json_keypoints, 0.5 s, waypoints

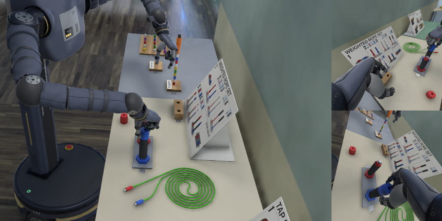R 555 -210 152, -1 -1 -100, 25 97 -1, 27, tips 15 18 124, 14 76 126, 7 43 74, -10 40 66, -22 39 59. L 481 181 244, -8 -46 -88, -99 17 -1, 32, tips 14 -14 124, 15 -79 126, 6 -43 74, -10 -40 66, -22 -39 60. Base. Camera 930 -1209 1024, -23 78 -58, 93 34 9
{"right": {"points": [556.3, -209.8, 272.3, 549.5, -233.0, 152.5, 561.1, -187.9, 152.2], "thumb": [15.1, 18.3, 124.2], "index": [14.5, 76.3, 125.6], "middle": [6.6, 43.4, 74.1], "ring": [-9.7, 40.4, 66.2], "little": [-21.5, 38.8, 59.1]}, "left": {"points": [490.1, 236.4, 349.4, 455.3, 185.1, 243.4, 506.5, 176.1, 243.7], "thumb": [14.5, -14.2, 124.5], "index": [14.8, -79.3, 125.6], "middle": [6.4, -43.2, 74.0], "ring": [-9.9, -40.4, 66.2], "little": [-21.5, -38.7, 59.9]}, "base": [0.0, 0.0, 0.000]}

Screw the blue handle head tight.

{"right": {"points": [556.1, -209.3, 272.5, 572.2, -226.3, 152.6, 539.7, -192.7, 152.5], "thumb": [14.8, 18.1, 124.2], "index": [14.4, 76.7, 125.6], "middle": [6.6, 43.7, 73.6], "ring": [-9.7, 40.4, 66.4], "little": [-21.5, 38.9, 59.0]}, "left": {"points": [491.2, 236.0, 349.5, 456.4, 184.7, 243.5, 507.4, 176.2, 243.6], "thumb": [14.6, -14.2, 124.5], "index": [14.8, -78.9, 125.6], "middle": [6.4, -44.0, 73.2], "ring": [-9.9, -40.7, 65.8], "little": [-21.8, -39.7, 58.6]}, "base": [0.2, 0.0, 0.001]}
